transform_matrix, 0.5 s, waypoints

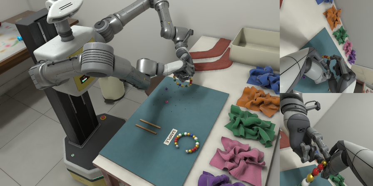R 649 131 119, 59 25 -76, 68 36 64, 3, tips 17 37 122, 19 64 124, 7 48 69, -11 46 62. L 604 138 138, 1 -100 -7, -58 -6 81, 1, tips 17 -38 134, 17 -63 135, 7 -49 68, -11 -47 60. Camera 888 -717 786, -41 64 -65, 89 45 -11
right matrix: -0.437 0.676 0.593 0.649 0.898 0.359 0.253 0.131 -0.042 0.643 -0.765 0.119; gripper: 0.003; thumb: 0.017 0.037 0.122; index: 0.019 0.064 0.124; middle: 0.007 0.048 0.069; ring: -0.011 0.046 0.062
left matrix: 0.814 -0.581 0.006 0.604 -0.036 -0.060 -0.998 0.138 0.580 0.811 -0.070 0.138; gripper: 0.001; thumb: 0.017 -0.038 0.134; index: 0.017 -0.063 0.135; middle: 0.007 -0.049 0.068; ring: -0.011 -0.047 0.060

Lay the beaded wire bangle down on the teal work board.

right matrix: -0.768 0.240 0.594 0.650 0.467 0.844 0.263 0.132 -0.439 0.479 -0.760 0.120; gripper: 0.009; thumb: 0.017 0.034 0.122; index: 0.019 0.069 0.124; middle: 0.007 0.048 0.070; ring: -0.011 0.046 0.063
left matrix: 0.813 -0.582 0.006 0.604 -0.036 -0.060 -0.998 0.138 0.581 0.811 -0.070 0.138; gripper: 0.000; thumb: 0.024 -0.054 0.129; index: 0.020 -0.046 0.128
